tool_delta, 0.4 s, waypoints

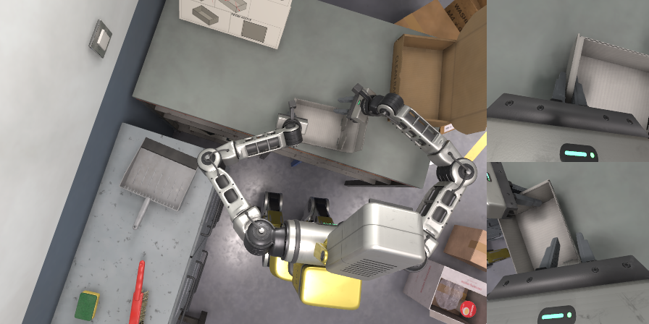R 366 1144 293, -49 85 21, 38 -1 92, 33. L 200 1231 276, 12 85 52, 98 -1 -21, 10. Base. Camera 1256, 1 100 7, 100 -1 0

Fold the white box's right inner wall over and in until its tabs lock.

R486493456481501528505 L499499505501502500499 B499500500
